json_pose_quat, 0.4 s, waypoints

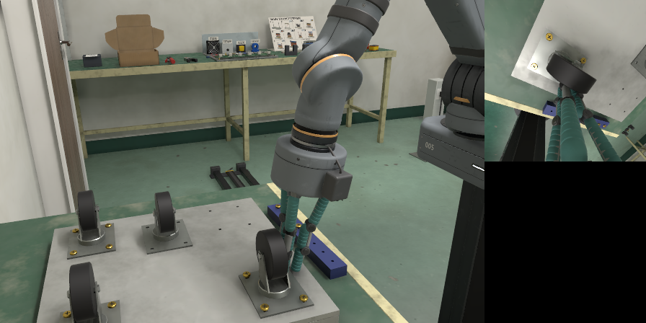R 530 126 826, 15 -5 -99, 96 -23 16, 14. Base. Camera 754 652 1215, -26 -90 -36, -96 29 -2
{"arm": {"position": [0.530, 0.126, 0.826], "rotation": [0.067, 0.783, 0.617, 0.043], "gripper": 0.014}, "base": [0.000, 0.000, 0.000]}

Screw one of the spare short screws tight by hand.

{"arm": {"position": [0.530, 0.127, 0.826], "rotation": [0.061, 0.797, 0.598, 0.047], "gripper": 0.030}}
